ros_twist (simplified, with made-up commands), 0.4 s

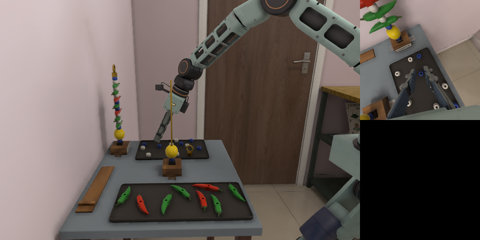R 577 -416 817, 41 -11 -90, -27 -96 0, 26. Camera 598 501 1170, -10 -95 -30, -99 11 0

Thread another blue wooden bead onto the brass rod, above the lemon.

twist: {linear: {x: -0.001, y: 0.000, z: -0.044}, angular: {x: 0.00, y: 0.00, z: 0.00}}
gripper: {position: 0.026}
